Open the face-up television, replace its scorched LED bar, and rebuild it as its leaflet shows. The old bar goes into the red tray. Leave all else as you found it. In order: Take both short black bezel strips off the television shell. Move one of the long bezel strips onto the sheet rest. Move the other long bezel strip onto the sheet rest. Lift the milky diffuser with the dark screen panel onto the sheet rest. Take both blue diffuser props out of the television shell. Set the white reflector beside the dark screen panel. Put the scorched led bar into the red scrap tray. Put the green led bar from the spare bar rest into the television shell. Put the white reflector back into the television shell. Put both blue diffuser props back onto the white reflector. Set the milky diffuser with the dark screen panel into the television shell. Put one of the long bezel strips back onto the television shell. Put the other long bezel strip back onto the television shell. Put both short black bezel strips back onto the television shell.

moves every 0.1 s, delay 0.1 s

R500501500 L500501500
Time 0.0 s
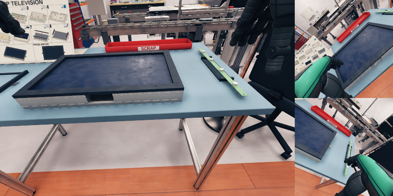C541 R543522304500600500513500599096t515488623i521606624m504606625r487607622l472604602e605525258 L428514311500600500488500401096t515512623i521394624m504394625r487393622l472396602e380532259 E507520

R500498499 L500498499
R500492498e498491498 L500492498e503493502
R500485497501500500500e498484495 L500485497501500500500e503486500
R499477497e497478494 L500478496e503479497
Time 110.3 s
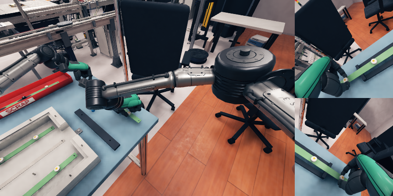C547 R482608333502600503564496577003t515533624i516559625m506544571r490540563l479539557e547542305 L422609380501600503437503422003t515467624i516442626m507456569r490460561l479460555e404556278 E494540

R500499499m500500497r500500497l500500498 L500500500
R501493499t501508498m500500497r500500497l500501498e501491501 L500494499m500500497r500499498l500499498
R502486499500499500500m500500497l500501498 L499486497500499500500
R505482498500496500500 L497481489500495500500
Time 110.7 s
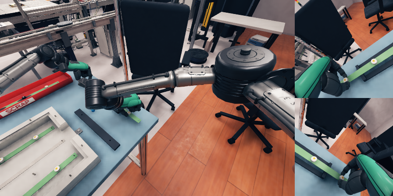C547 R483606333502600503564496577003t515533624i516558625m506544568r490540559l479540554e548540305 L422607379501600503437503422003t515467624i516442626m507456566r490460559l479460553e403556278 E494540

R508482495500493500500m500500497r500501499l500501498 L496481480500492500500m500499499r500499499l500499499
R510484494500490500500 L495485473500490500500e467492471
R510487494500489500500 L495487470500489500500
R510489495500489500500t500507498r500501499 L495489469499489499500
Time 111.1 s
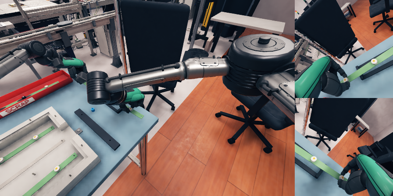C547 R486599331501600503555496583003t516533624i516558625m506544565r490541558l478541552e556535305 L421600371501600504447504415003t515467624i516442626m507455564r490458558l478459552e390553267 E494540

R510490495500489500500 L496491469499489499500
R510491496500489499500 L496492469499489500500
R509494495499489499500 L497493469499489500500
R509496495500489500500 L497496469500489500500
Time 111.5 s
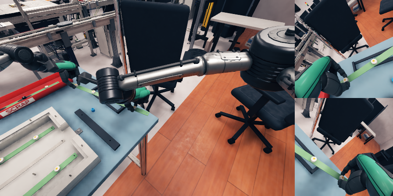C547 R490595329502600503541496591003t515533624i516558625m506544564r490542557l478541552e563532304 L419595358501600504461504408003t515467624i516442626m507455564r490458557l478459552e381550254 E494540

R508498496500489500500 L498498469500489500500
R507500496500489500500 L498499468499489500500
R507501496500489500500e517493496 L499500468499489500500
R506500496500489500500 L499501468499489500500
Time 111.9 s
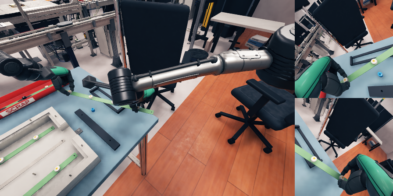C547 R492594328501600503528496596003t515533624i516558625m506544564r490542557l478541552e569531304 L419594347501600504474504403003t515467624i516442626m507455564r490458557l478459552e376548246 E494540

R506500496500489500500 L500501469499489500500
R505501496499489500500 L501501468499489500500
R505501497500489500500 L501501468500489500500
R504501497500489500500 L501501468500489500500
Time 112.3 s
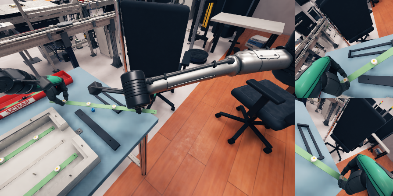C547 R495593326501600503510497599003t515533624i516558625m506544564r490542557l478541552e577530301 L419594332500600504492504400003t515467624i516442626m507455564r490458557l478459552e372543232 E494540

R503501497500489500500 L502501469499489500500
R503501497500490500500 L503501470499490500500
R503501497500491501500 L503501474499491500500
L502501484
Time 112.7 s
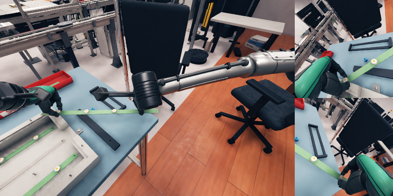C547 R496594325500600504495496600003t515533624i516558625m506544564r490542557l478541552e582530299 L420594319500600504507504400003t515467624i516442626m507455564r490458557l478459552e371539224 E494540

R501501500500498500500
L499502500500500500500
hold
hold
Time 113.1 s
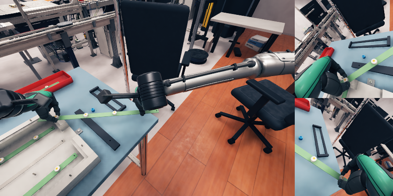C547 R496594325500600504491496600003t515533624i516558625m506544564r490542557l478541552e583530299 L421594317500600504510504401003t515467624i516442626m507455564r490458557l478459552e371539223 E494540

hold
B500500505
B501500516
B501501528
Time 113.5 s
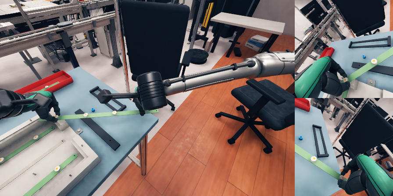C547 R496594325500600504491496600003t516533624i516558625m506544564r490542557l478541552e582530300 L420594317500600504510504401003t515467624i516442626m507455564r490458557l478459552e371539222 E494540

B501501539
B502502550
B503502560
B503502567
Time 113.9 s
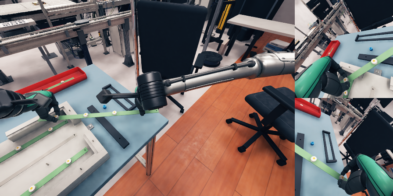C547 R496593325500600504491496600003t516533624i516558625m506544564r490542557l478541552e581530301 L420594317500600504510504401003t515467624i516442626m507455564r490458557l478459552e371539220 E494540

B502502573
R500501499 B503502578
B503502582
B503502583
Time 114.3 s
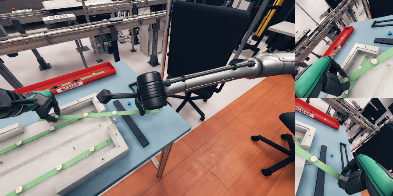C547 R496594325500600504491496600003t516533624i516558625m506544564r490542557l478541552e580530302 L420594317500600504510504401003t515467624i516442626m507455564r490458557l478459552e371539219 E494540

B503503581
L500501499 B503502578
B503502573
B502502567
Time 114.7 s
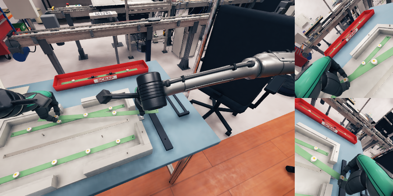C547 R496594325500600503491497600003t516533624i516558625m506544564r490542557l478541552e581530301 L421594317500600504510503401003t515467624i516442626m507455564r490458557l478459552e371539220 E494540

B502502559
B502501550
B502501540
B501501528
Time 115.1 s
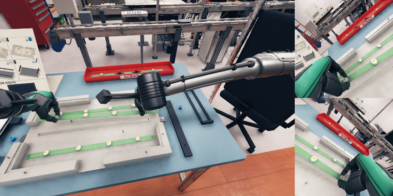C547 R496594325500600503491497600003t516533624i516558625m506544564r490542557l478541552e583530299 L421594317500600504510504401003t515467624i516442626m507455564r490458557l478459552e371539223 E494540

B500501516
hold
hold
hold
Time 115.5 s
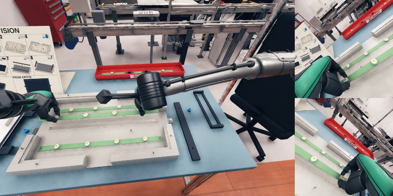C547 R496594325500600503491497600003t516533624i516558625m506544564r490542557l478541552e583530299 L421594317500600504510504401003t515467624i516442626m507455564r490458557l478459552e371539223 E494540

hold
R502510500 L503510501
R504519500 L504520501
R503526500 L504526500
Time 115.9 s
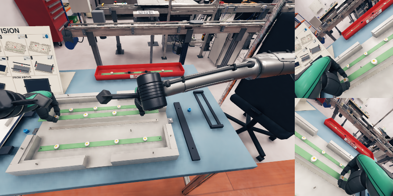C547 R497596325500600504491496600003t515533624i516558625m506544564r490542557l478541552e583532299 L421596317500600503510503401003t515467624i516442626m507455564r490458557l478459552e371540224 E494540

R501525501 L502525500
R500521500 L500520500
R500514500 L500514500
L500507500
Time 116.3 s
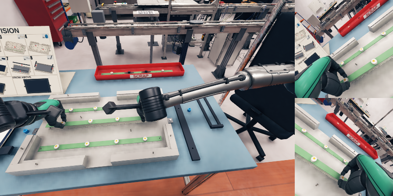C547 R497605325500600503491497600003t515533624i516558625m506544564r490542557l478541552e582536300 L422605317500600503510503401003t515467624i516442626m507455564r490458557l478459552e372542226 E494540

R500503500
hold
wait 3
R500502499 L500502499
R500503499 L500503499
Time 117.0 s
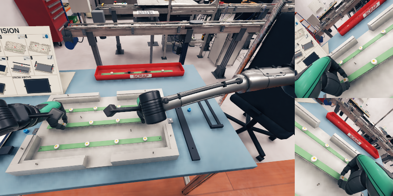C547 R497606325500600504491496600003t515533624i516558625m506544564r490542557l478541552e582537300 L422606317500600503510503401003t515467624i516442626m507455564r490458557l478459552e372542226 E494540

R499504499e498496501 L500504499
L500504500
R500503500 L500504500
R500503500 L500504500
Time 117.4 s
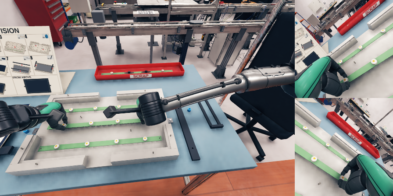C547 R497607325500600504491496600003t515533624i516558625m506544564r490542557l478541552e582536300 L421607317500600503510503401003t515467624i516442626m507455564r490458557l478459552e372542226 E494540

R500503500
hold
hold
hold
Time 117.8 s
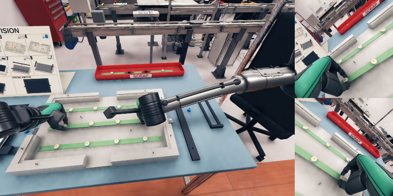C547 R497608325500600504491496600003t515533624i516558625m506544564r490542557l478541552e581536300 L421608317500600503510503401003t515467624i516442626m507455564r490458557l478459552e372543226 E494540

R500502500 L501502500
hold
R500503500 L500503500
R500503500 L500503500
hold
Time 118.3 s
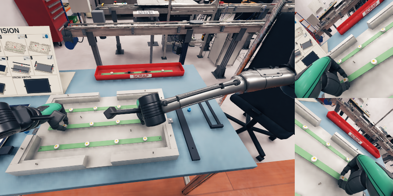C547 R497608325500600504491496600003t515533624i516558625m506544564r490542557l478541552e581537300 L421609317500600503510503401003t515467624i516442626m507455564r490458557l478459552e372543226 E494540

Lt502492498r500499500
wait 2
Rt500503499i500496499 Lt501496499i501505499
Rt501500500i500499500 Lt499500500i500499500r500501500
Rt500499500i500501500 Lt500501500
R500500500t500499500i500502500 L501500500t500502500i500498500
Rt500498500i500503500 Lt500502500i500498500
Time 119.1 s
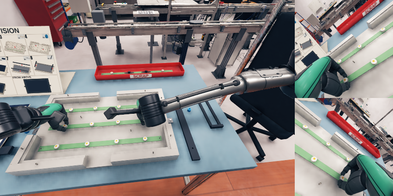C547 R497608325500600504491496600006t515531624i516560626m506544564r490542557l478541552e581537300 L422609317500600503510503401006t515469625i516441626m507455564r490459558l478459552e372543226 E494540

Rt500497500i500503500 L500500500t500503500i499497500
Rt500494500i499508500m500499503r500500502l500499502 Lt500508500i499491499m500500502r500500502l500501501
R500500500m500499505r500500504l500499504 Lt500506500r500501504l501503503
Rr500499503l500499503 L500500500t501503500m500502505l500502505
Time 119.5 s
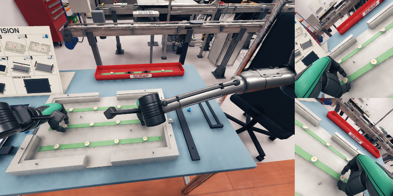C547 R497608325500600504491496600012t515528624i515565626m506544566r490542558l478541553e581537300 L422609317500600503510503401013t515474625i515436626m507455565r490459558l478459552e372543226 E494540

R500499500 L500499500m499501504l500500504
R500496500m500500502r500500502l500500502 L500496500r500500502l500500503
R500490500m500500502r500500502 L500490499m500500502r500500502
R500480500m500500502 L500481499m500500502l501501502
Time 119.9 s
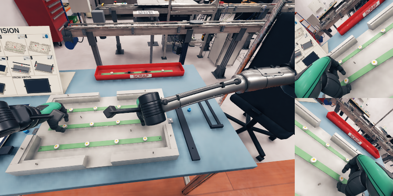C547 R497606325500600504491496600016t515525624i515569626m507543570r490541562l478540556e582536300 L422606317500600503510503401016t515475625i515431625m506457570r490460563l478461557e372542225 E494540

R500472499m500500502r500500502l500500502 L500473500i500501500m500500502r500500502
R501470499m500500502e504482497 L501470500m500500502r500500502l500500502
R501473500m500500502r500500502 L500472500m500500502
R500483500m500500502l501500501 L501483500m500500502r500500502
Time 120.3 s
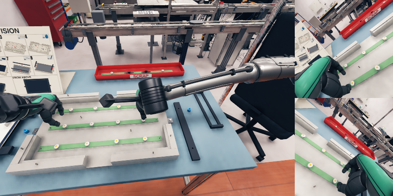C547 R497594325500600504491496600016t515525624i515569626m507543572r490541564l478540558e584530299 L422594317500600504510504401016t515475625i515431625m506457572r490460565l478461559e371539224 E494540

Rr500499502l501499501 Lm500500502
Rm500501502
hold
Lm500499501
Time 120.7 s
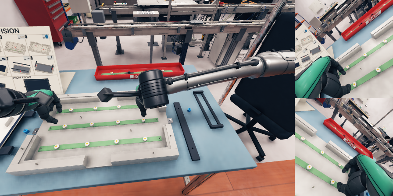C547 R497592325500600503491497600016t515525624i515569626m507543574r490540566l479539559e584529299 L422593317500600503510503401016t515475625i515431625m507457574r491460566l478461560e371539224 E494540

hold
B500502501
B500506501
B499513500
B499521499
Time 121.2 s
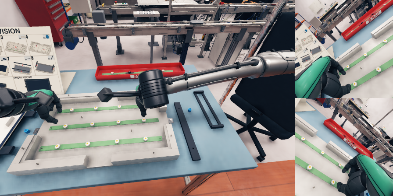C547 R497592325500600503491496600016t515525624i515569626m507544574r490540566l479539559e583529299 L422593317500600504510504401016t515475625i515432625m507456574r491460566l478461560e371539224 E494540

B499529500
B499535500
B498541500
B498546500
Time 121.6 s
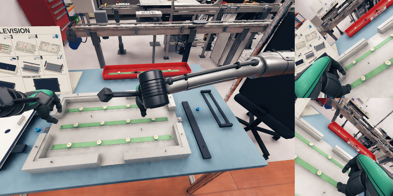C547 R497592325500600503491497600016t515525624i515569626m507544574r490540566l479539559e581529298 L422593317500600504510504401016t515475625i515432625m507456574r491460566l478461560e369539224 E494540

L499501499 B498550500
B498553499
B497557499
B497559500
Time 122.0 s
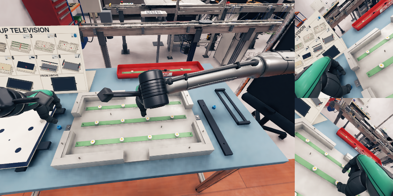C547 R497592325500600503491496600016t515525624i515569626m507544574r490540566l479539559e584529299 L422593317500600504510504401016t515475625i515432625m507456574r491460566l478461560e371539224 E494540

B497559500
B498558500
B498558500
B498556500
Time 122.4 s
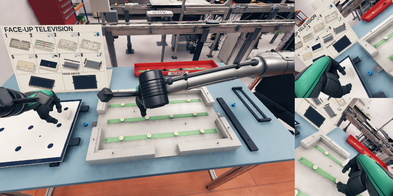C547 R497592325500600504491496600016t515525624i515569626m507544574r490540566l479539559e584529299 L422593317500600504510504401016t515475625i515432625m507456574r491460566l478461560e372539224 E494540

B497552499
B498548500
B498543500
B498537500
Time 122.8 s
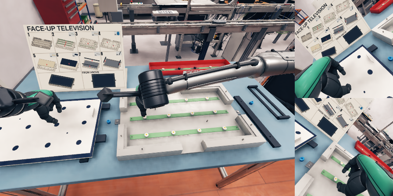C547 R497592325500600504491496600016t515525624i515569626m507544574r490540566l479539559e582529299 L422593317500600504510504401016t515475625i515432625m507456574r491460566l478461560e370539224 E494540

B498531500
B499525500
B500518500
B500510500
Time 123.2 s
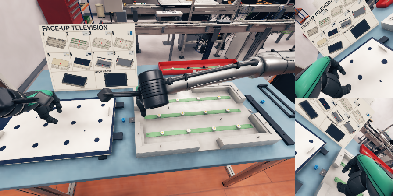C547 R497592325500600504491496600016t515525624i515569626m507544574r490540566l479539559e584529299 L422593317500600504510504401016t515475625i515432625m507456574r491460566l478461560e371539224 E494540

hold
hold
hold
hold
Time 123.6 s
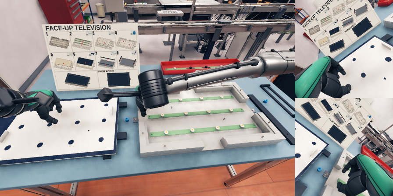C547 R497592325500600503491497600016t515525624i515569626m507544574r490540566l479539559e584529299 L422593317500600504510504401016t515475625i515432625m507456574r491460566l478461560e371539224 E494540

hold
hold
Lt500503500i500495501m499500503
Lt499514502i500484502m499498518
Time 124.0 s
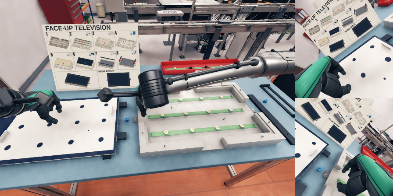C547 R497592325500600503491497600016t515525624i515569626m507544574r490540566l479539559e584529299 L422593317500600504510504401016t515475625i515432625m507456574r491460566l478461560e371539224 E494540

Lt499527501i503473501m498478541
Lt500532499i506472499m498454547
Lt501525496i506479497m498446531
Li506488497m502461511
